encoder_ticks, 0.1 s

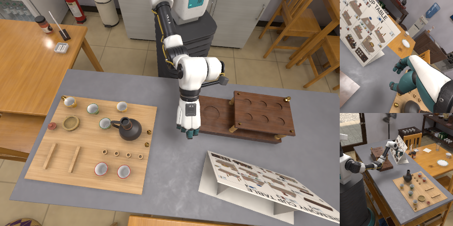R joints 60 4 76 -9 -99 13, 650 -294 233, 0 0 -100, 94 -34 0, 33, tips 15 23 124, 23 71 125, 6 71 125, -10 40 66, -21 39 60. Torso joints 348. Base. Camera 794 -450 791, -37 17 -91, 38 93 3
2735,2091,2916,1951,925,2199,33,15,23,124,23,71,125,6,71,125,-10,40,66,-21,39,60,348,0,0,2048

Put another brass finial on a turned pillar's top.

2735,2090,2913,1950,926,2199,33,15,23,124,23,71,125,6,71,125,-10,40,65,-21,39,60,348,0,0,1970
